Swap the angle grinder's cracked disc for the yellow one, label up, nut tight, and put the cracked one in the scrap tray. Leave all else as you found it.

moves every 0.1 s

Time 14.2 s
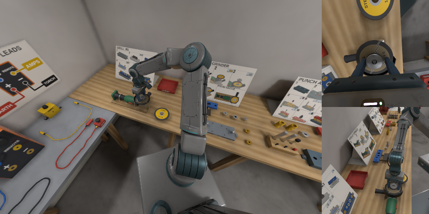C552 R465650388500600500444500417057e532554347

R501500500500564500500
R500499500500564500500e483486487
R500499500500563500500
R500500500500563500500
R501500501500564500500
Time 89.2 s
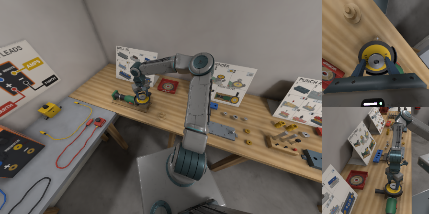C552 R467649389500600500419500441057e545568355

R499500500500436500500
R500501500500437500500e508522510
R500500500500437500500
R500500500500436500500e506521508
R500500500500436500500
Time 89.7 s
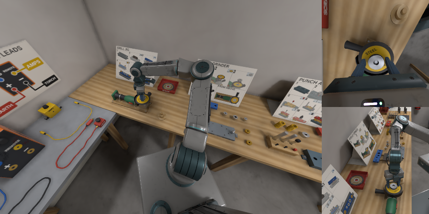C552 R467649389500600500518500402057e548578360

R500501499500436500500e505520507
R500500500500436500500
R500500500500436500500e503518506
R499500500500439500500
R500500499500459500500
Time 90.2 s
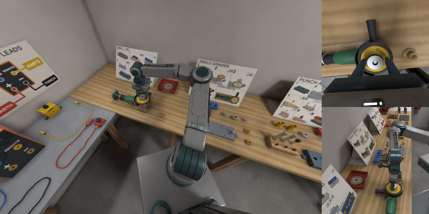C552 R467649389500600500596500472057e550587363

R500500500500485500460
R500500500500519500460e501498499
R500500500500546500460
R501500500500561500490e499486495
R501500500500564500490
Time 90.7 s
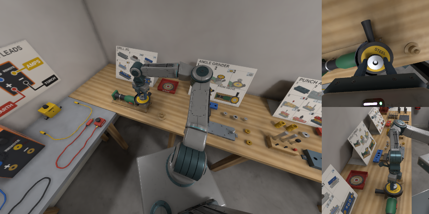C552 R467649389500600500580500439047e550584362

R500500500500564500490e496484495
R500500501500564499500
R500500501500564499500e494482494
R500500501500564499500
R500500502500564500500e493481492
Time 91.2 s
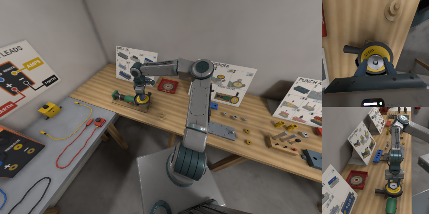C552 R467649389500600500480500402047e547575359

R500500502500564500500
R500499503500564500500e492481491
R501499503500564500500
R501499504500564500500e490481490
R501499504501565500500e489480489
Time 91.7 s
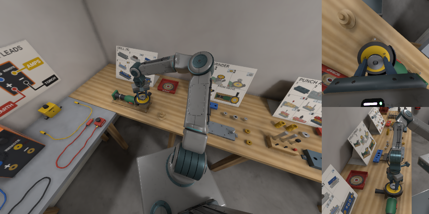C552 R467649388500600499403500475047e543565354

R501499504501565499500e487480489
R502499504501564499500e485479488
R502499504501564499500e485480487
R503499504501564499500e484481486
R503499504501564499500e482482486
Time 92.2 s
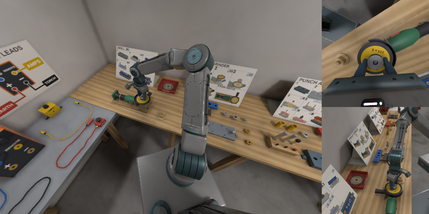C552 R466649389499600499435500576047e536556348

R504499504500564499500e482482486
R504499503500565499500e481483487
R504499503500562498500e476482483
R504499503501542499500e479486485
R504499503501518499500e489492492
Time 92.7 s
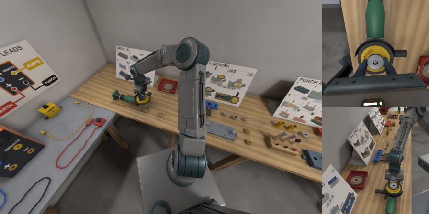C552 R466649389499600499531501595047e526547341

hold
hold
R501500500500500500500
hold
hold
